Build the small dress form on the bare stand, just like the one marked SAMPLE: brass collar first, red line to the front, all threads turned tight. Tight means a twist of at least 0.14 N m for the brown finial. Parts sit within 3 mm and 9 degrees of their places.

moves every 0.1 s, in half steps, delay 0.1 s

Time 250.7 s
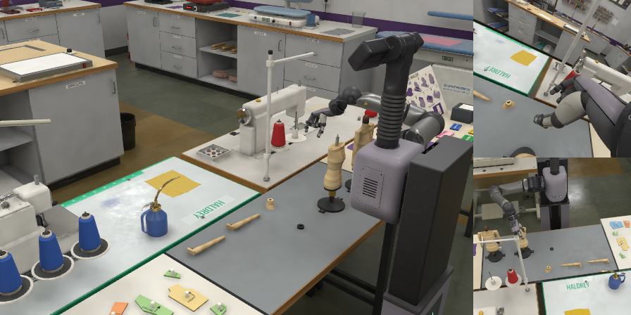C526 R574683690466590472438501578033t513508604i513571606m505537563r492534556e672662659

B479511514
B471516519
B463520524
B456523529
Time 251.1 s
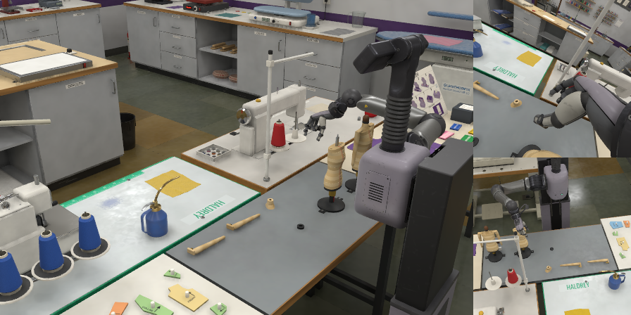C526 R572683681467590471435501576033t513508604i513571606m505537563r492534556e672662653

B451526534
B446529537
B442530539
B439531540
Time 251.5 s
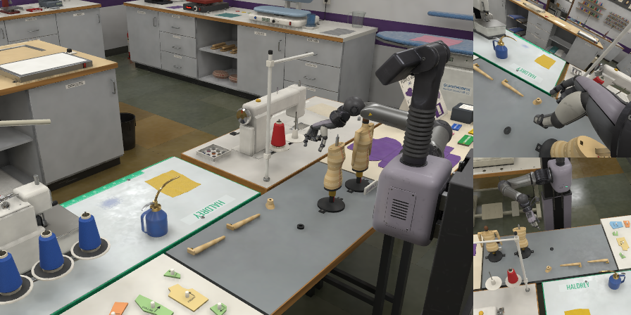C526 R570683654470590468428501569033t513508604i513571606m505537563r492534556e671662636

B438532541
B438532542
B439531541
B442530539
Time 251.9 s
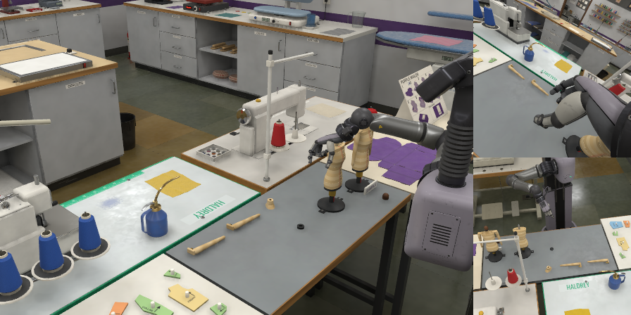C526 R571683616475590464419501559033t513508604i513571606m505537563r492534556e674662610

B446528536
B450526533
B456523529
B463520525
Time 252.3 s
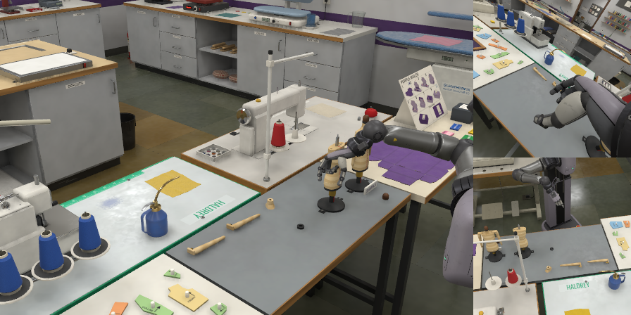C526 R575683590478590462414501551033t513508604i513571606m505537563r492534556e677662596

B471516520
B479511515
B488506509
B497502505
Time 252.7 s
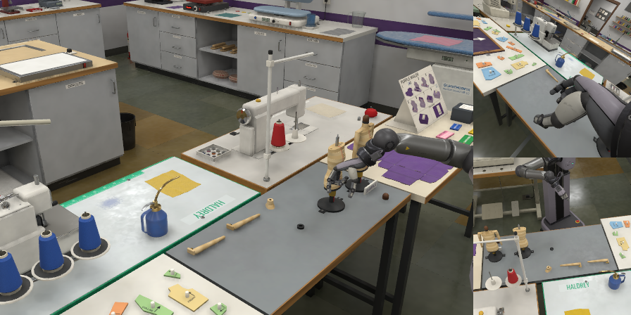C526 R579682573481590461411501546033t513508604i513571606m505537563r492534556e680662586

B509500509
B522498522
B535497537
B546497549
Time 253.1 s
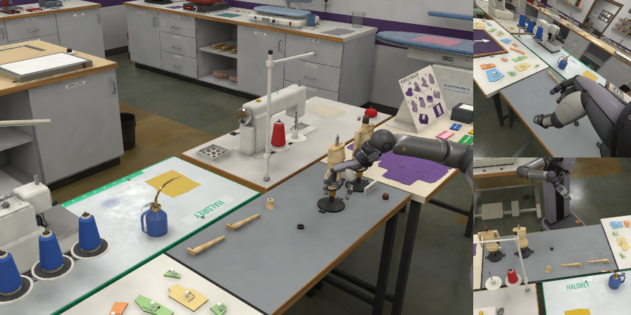C526 R570682570482590460409500541033t513508604i513571606m505537563r492534556e666662589

B555497558
B561496564
B563496566
B562497565
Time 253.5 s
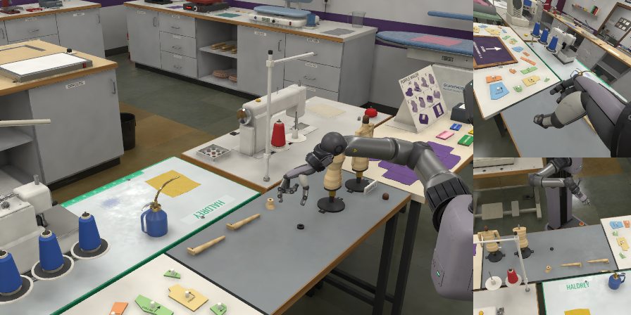C526 R536683560489590458404501527033t513508604i513571606m505537563r492534556e633662593

B557497561
B550497554
B540497544
B528498530
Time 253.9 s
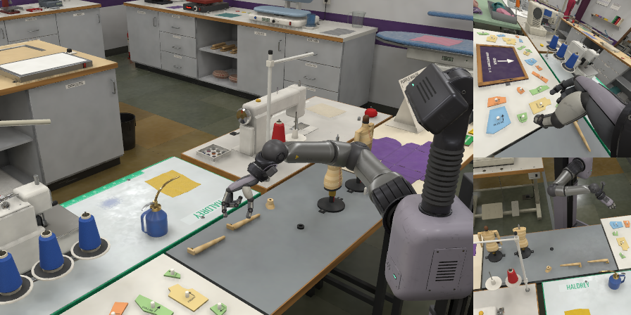C526 R495683540498590457400501507033t513508604i513571606m505537563r492534556e582662591

B514499516
hold
hold
hold
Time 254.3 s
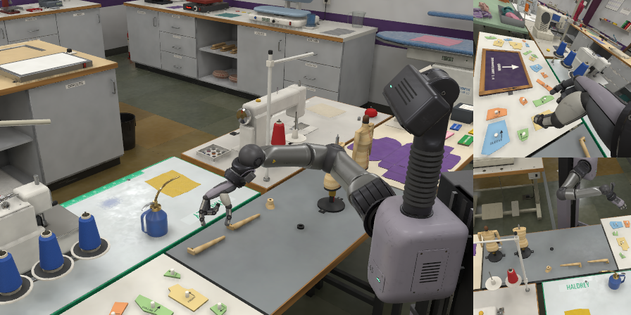C526 R487683534500590456400501503033t513508604i513571606m505537563r492534556e575662590

hold
hold
hold
hold
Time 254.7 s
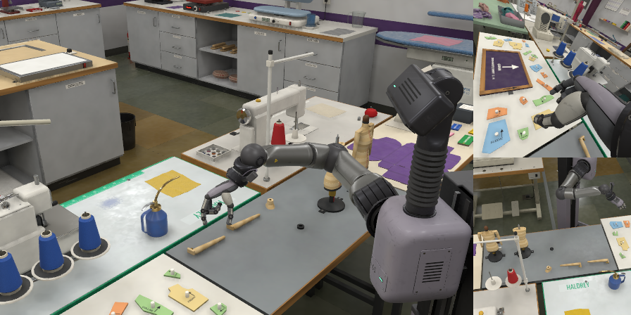C526 R488683535500590456400501503033t513508604i513571606m505537563r492534556e575662590

R495514515503504501500
R482532532506508500500
R470556556513516500500
R461570572518522497500
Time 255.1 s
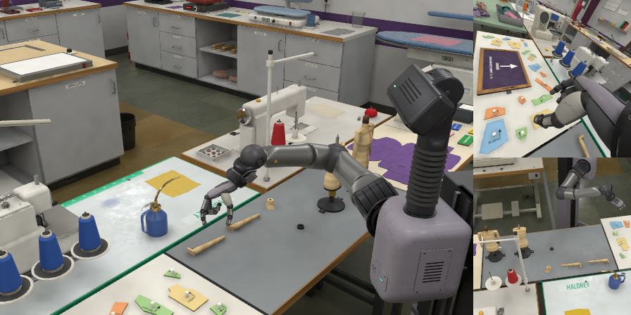C526 R487685538498591458400501505033t513508604i513571606m505537563r492534556e576663590

R454582583523526498500
R452586588525528497500
R453590592526530496500
R455590596524530495500
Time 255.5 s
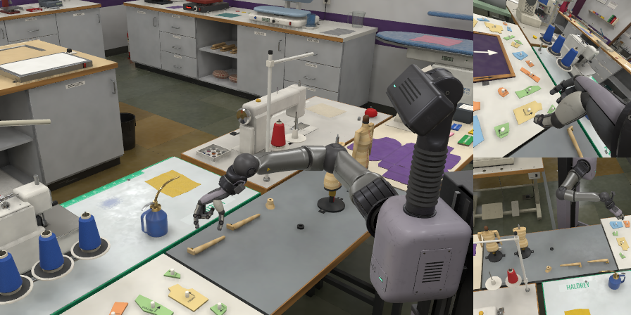C526 R479698551495595469402501519033t513508604i513571606m505537563r492534556e574661589

R457590597524530495500
R458590599521530494500
R460590598521530494500
R463590599521530494500
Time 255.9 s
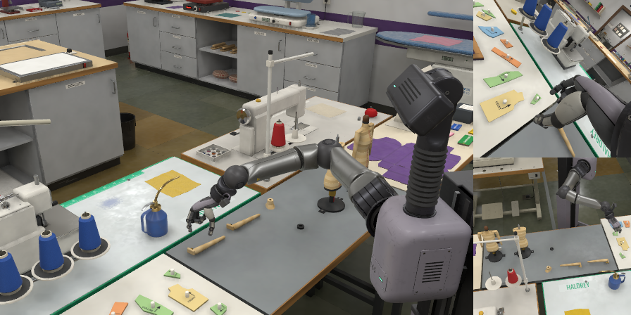C526 R473713567494598481406501535033t513508604i513571606m505537563r492534556e568656587

R464592599519530495500
R467592600519530493500
R469592599516532492500
R472588596514532493500
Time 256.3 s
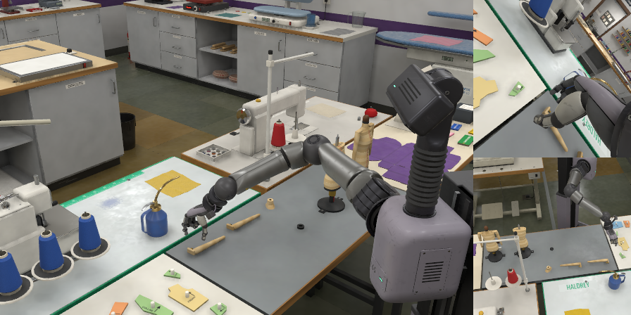C526 R468726582496600491412501548033t513508604i513571606m505537563r492534556e559652584

R478580583513530495500
R482570565509524496500
R488554543507516497500
R494540524504510499500
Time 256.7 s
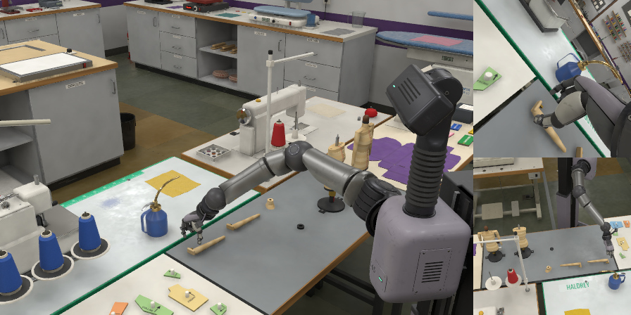C526 R464739596499600498421501561033t513508604i513571606m505537563r492534556e547655576

R498526511
R500516504
R501508502
hold
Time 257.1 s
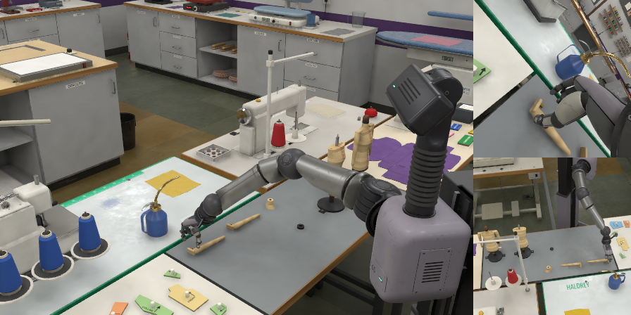C526 R463745599500600500424500565033t513508604i513571606m505537563r492534556e542659573

hold
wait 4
R504498499
hold
hold
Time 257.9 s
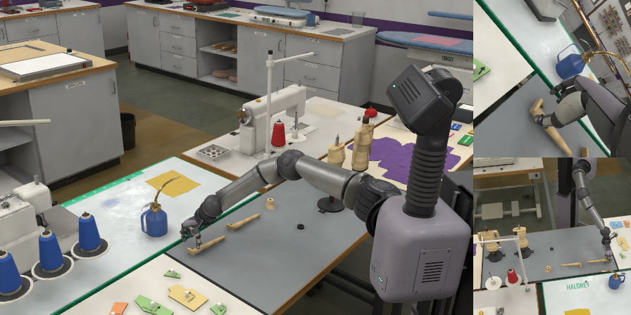C526 R463746600500600500424500565033t513508604i513571606m505537563r492534556e542659573

hold
R501514497t500503500i500498500
R501532497t500505500i500496500m500500499r500500499
R501542497t500502500i500498500
R501540497t500504500i500497500
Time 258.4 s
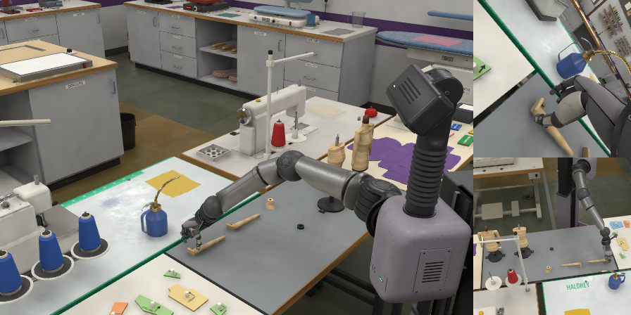C526 R463749600500600500424500565029t513511604i513568606m505537562r492534556e541661571

R501528497i500497500
R502516499t500504500i500495500m500500501
Rt500504500i500495500
Rt500504500i500494500
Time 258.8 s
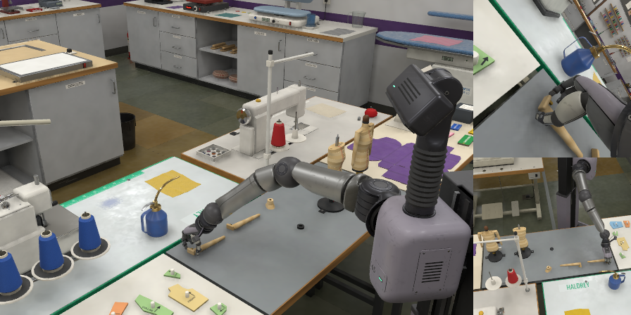C526 R463753600500600500424500565024t513514604i513564606m505537562r492534555e540664570

R501500497t500504500i500494500
Rt500503499i500496499m500500499
Rm500500498r500500498
Rt500505499i500495499m500500497
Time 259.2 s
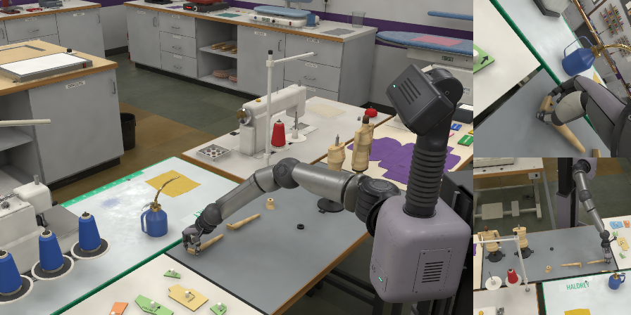C526 R463754600500600500424500565021t513516604i513561605m505537562r492534555e540664570

Rm500500497r500500498
Rr500501498
Rm500500498
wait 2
R502476499
R504454500
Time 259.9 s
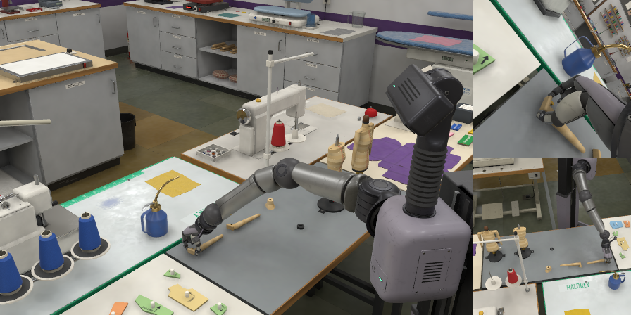C526 R463754600500600500424500565020t513516604i512560605m505537558r492535552e540664570

R508428505
R512414510
R518406515
R522404519
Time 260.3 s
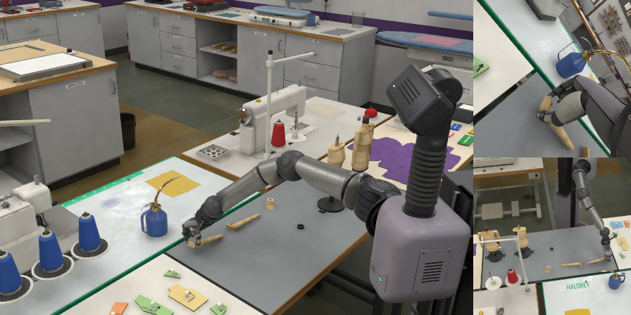C526 R464745601500600500424500565020t513516604i512560605m505537558r492535552e543659573

R527406526
R531408531
R534410534
R535412536
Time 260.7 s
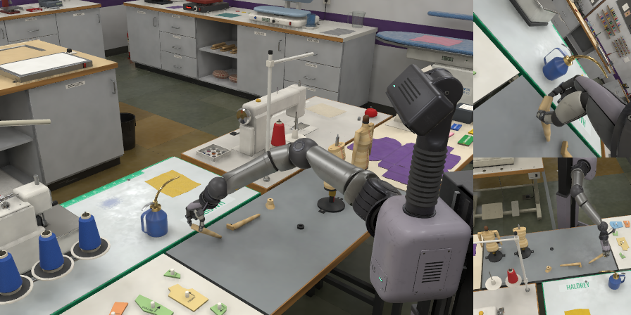C526 R467731605500600500424500565020t513516604i512560605m505537558r492535552e552652580

R535416536
R533424532
R527436526
R520452520
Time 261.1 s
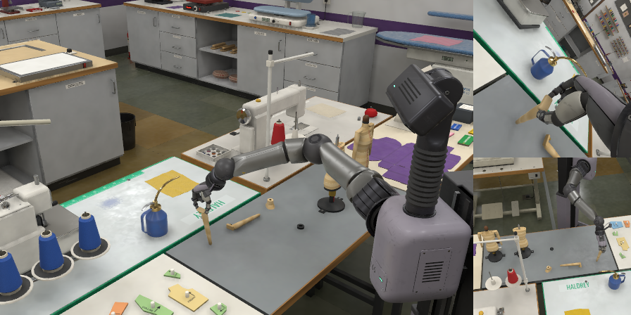C526 R473716611500600500424500565020t513516604i512560605m505537558r492535552e565653586

R514466514
R510476509
hold
R504490500
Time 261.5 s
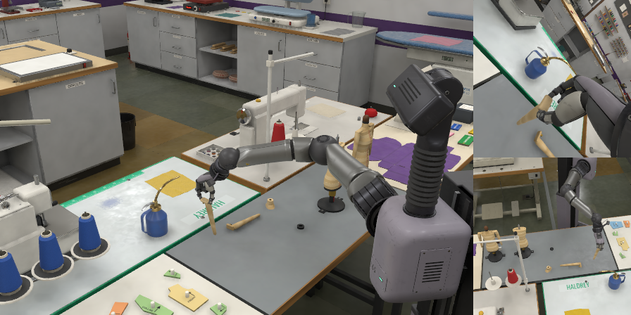C526 R475711614500600500424500565020t513516604i512560605m505537558r492535552e568654587

hold
hold
hold
R501486480500504500500i501495499
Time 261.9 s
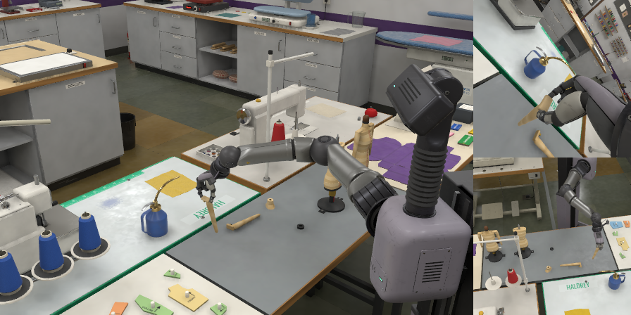C526 R476710614500600500424500565020t513516604i512560605m505537558r492535552e568655588

R502474461500508500500t500506499i501494499m500500499r500500499
R502460431498514501500t500507499
R505452406496520501500m500500498r500500498
R509446388495524504500
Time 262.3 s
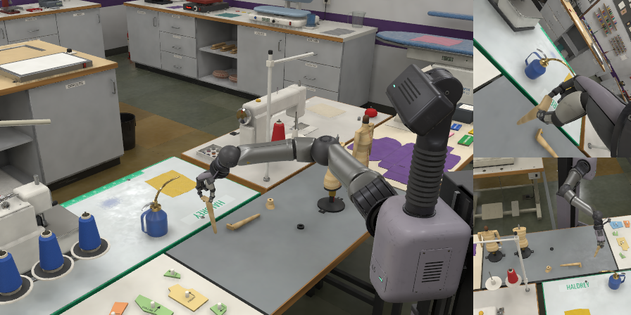C526 R476707609500600500426500567019t513516604i513560605m505537557r492535551e569655588

R512442378495526504500
R514438373493526505500t500508499i501493499
R518436371493526505500t500509499i501491498m500501499r500501499e484472491
R522436370491524505500t500510499i501490498m500501498r500501498
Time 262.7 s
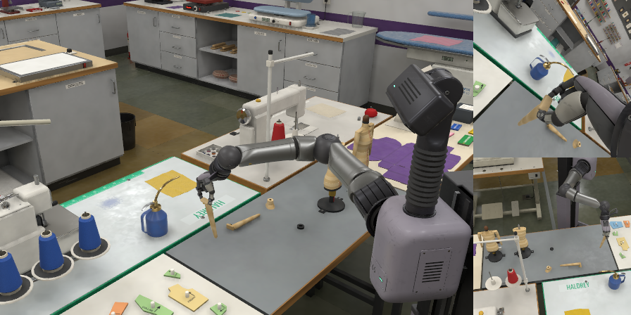C526 R477699591497600497436501576019t512517604i513560605m505537556r492535550e569653588

R524438371491524505500t501511498i501488497
R526438371492524507500t502513497i502487497m500500498
R526438371492524507500t502514497
R529438372491524510500r500501499
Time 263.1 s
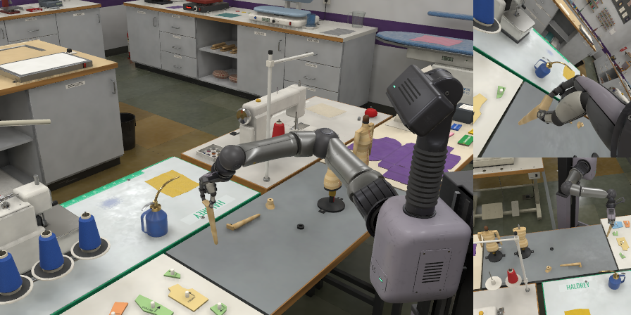C526 R480689571493600493446502584019t512517604i512560605m505538554r492536548e565647585

R531438371491524510500
R533438372492524512500
R533440372492524512500
R533442377492522512500
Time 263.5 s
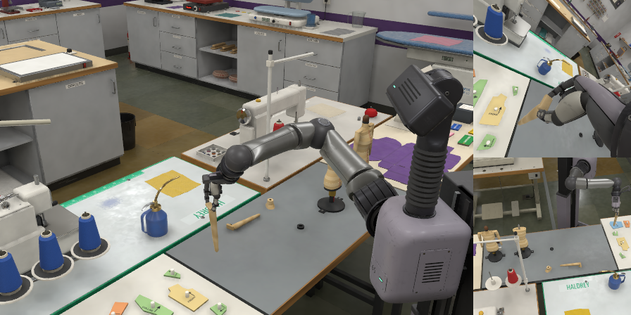C526 R484678549485598490459503591019t513517604i513560605m505537553r492537547e559634578

R532446386493520511500
R524456405495516508500
R519466426
R511480455t501509498i501491498
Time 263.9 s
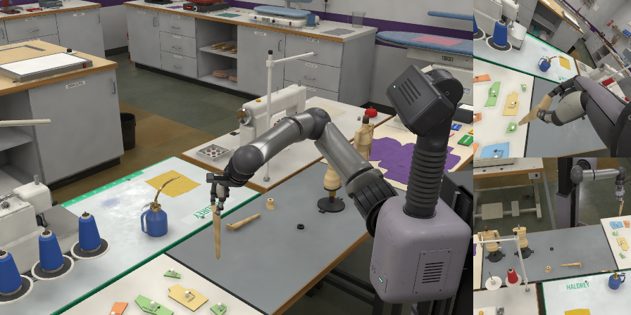C526 R488670532478597489469504595019t513517604i513560605m505537553r492537547e555625570

R506488476t501505499i500494499r500499500
Rm500500501r500499501
Rm500500502r500499502
Rt500507499
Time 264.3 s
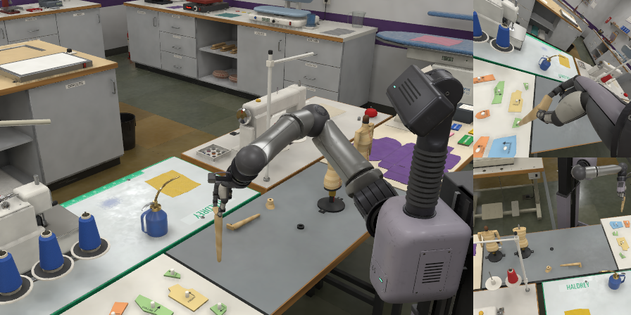C526 R489669528478597489470504595020t513516604i513560605m505537553r492536547e554623569

hold
B499500499
B493501492
B481503480
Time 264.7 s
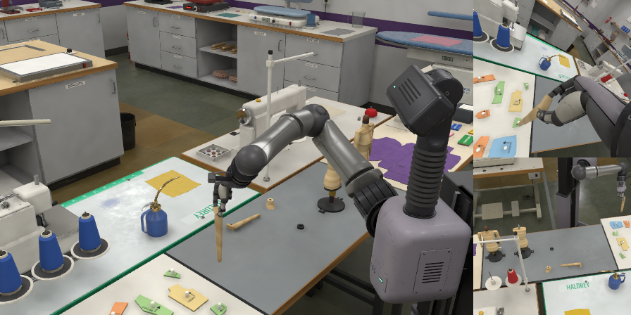C526 R489669528478597489470504595020t513517604i513560605m505537555r492536549e556623569

B468505465
B456507453
B447508443
B441510436
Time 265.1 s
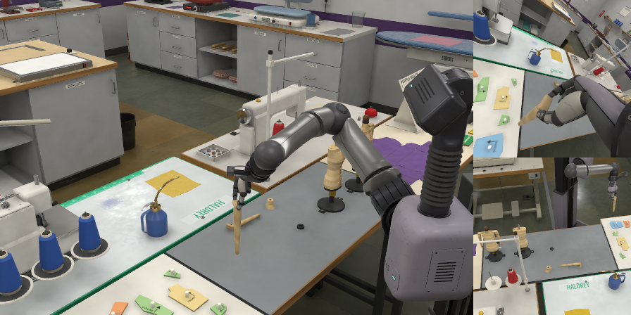C526 R506669539477597491479505598020t513517604i513560605m505538555r492536549e575623574

B438511432
B439511432
B443510437
B449509444
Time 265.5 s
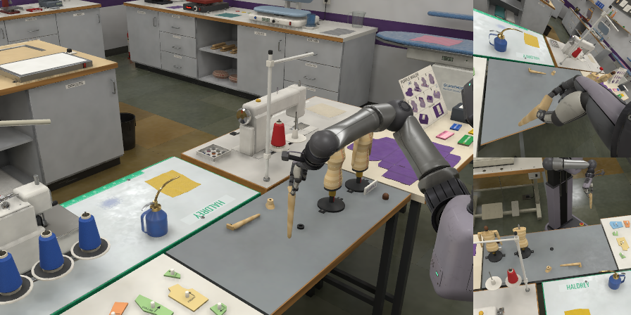C526 R546668557475597495499505600020t513517604i513560605m505538555r492536549e619623578

B458507455
B471505468
B485502482
B497499493
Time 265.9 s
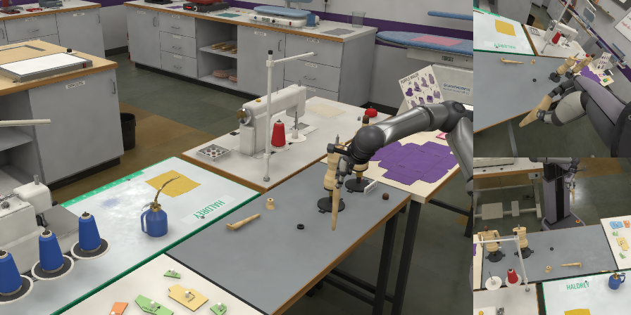C526 R577668565474597499513504599020t513517604i513560605m505538555r492536549e652623575

B508495494
B518489488
B526483480
B534478473
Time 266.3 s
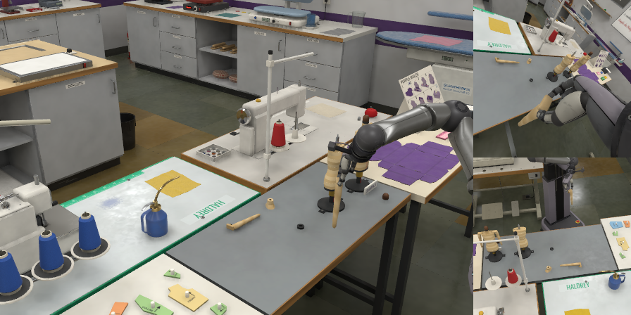C526 R576668570475597500515504599020t513517604i513560605m505538555r492536549e651623578

B541473467
B546469462
B550466459
B554464456
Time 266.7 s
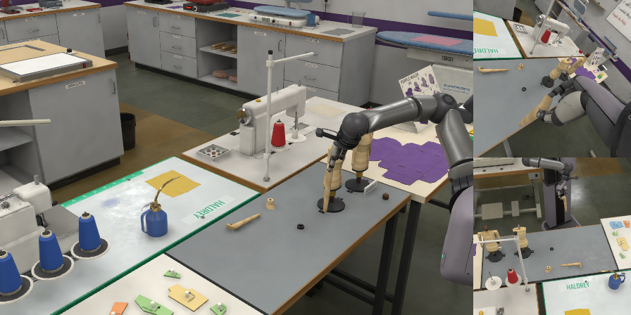C526 R573668594475597502525504597020t513517604i513560605m505538555r492536549e649623595

B557462454
B557461454
B556462455
B553464456
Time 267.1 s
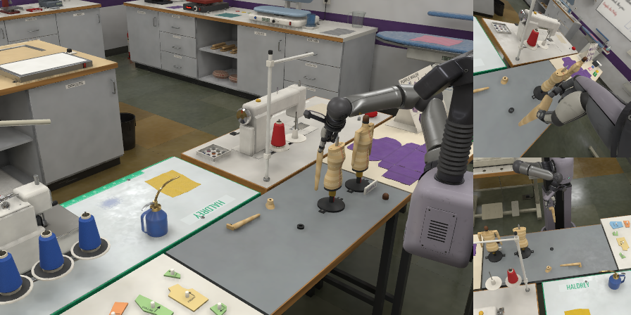C526 R572668629475597505537504593020t513517604i513560605m505538555r492536549e648623620

B550466459
B545469463
B539474468
B532479474
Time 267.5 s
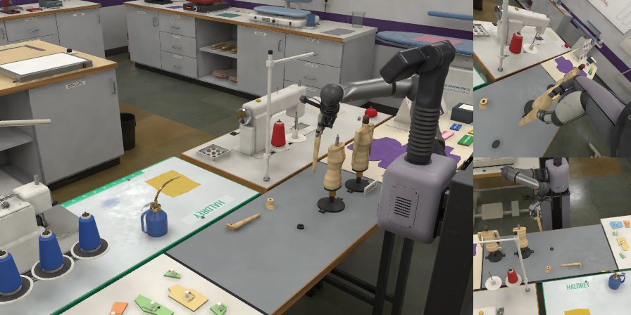C526 R576669664476597508550505587020t513517604i513560605m505538555r492536549e651623646

B525485480
B516490487
hold
hold
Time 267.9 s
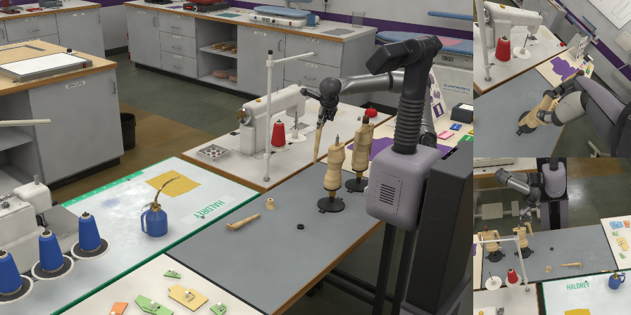C526 R579669677477597509554505584020t513517604i513560605m505538555r492536549e652623653

hold
hold
hold
R507520491499506498500
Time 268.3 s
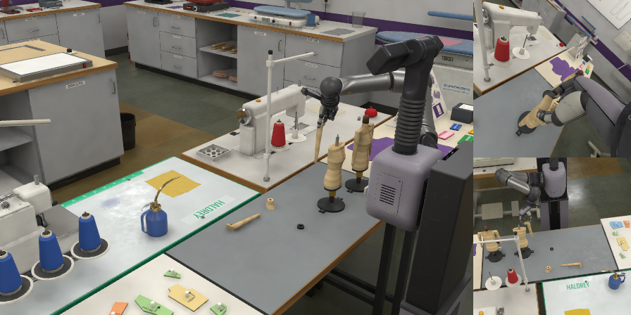C526 R580668676477597510554504584020t513517604i513560605m505538555r492536549e652623653

R515540477496512495500
R525562465495520493500
R528572462493524492500
R525566465493522492500
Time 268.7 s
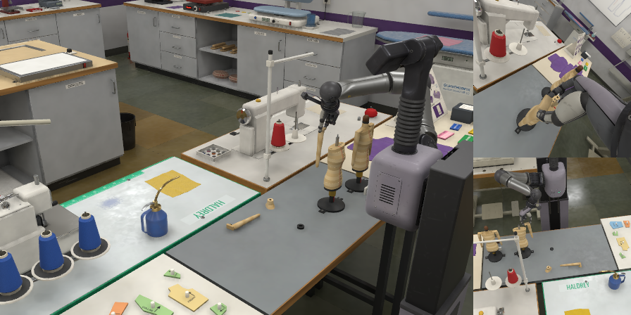C526 R582673674479597510558505581020t513517604i513560605m505538555r492536549e652624654

R521554471493518494500
R517538483496512495500
R515526494
R511516502
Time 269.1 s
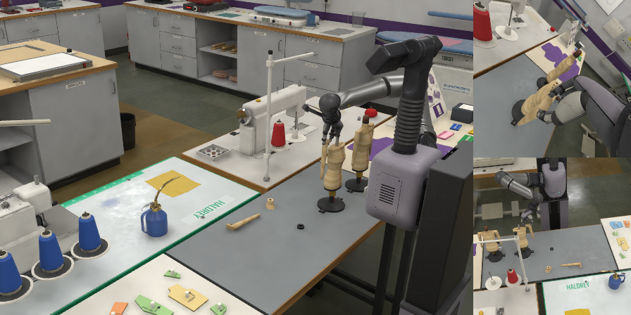C526 R586683669484598508567505574020t513517604i513560605m505538555r492536549e650625655

R508510505
hold
R503502501
hold
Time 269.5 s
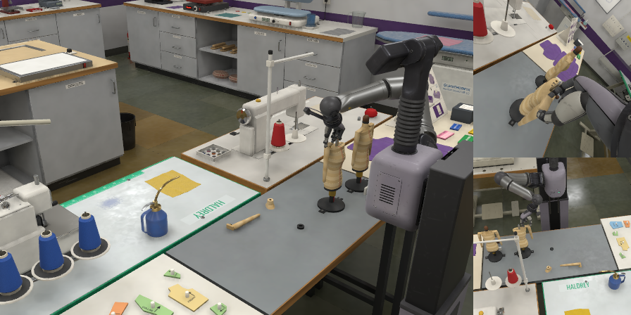C526 R587685670484598508568505574020t513517604i513560605m505538555r492536549e651626655

hold
hold
R502498499501498502500
R505500502504496505500
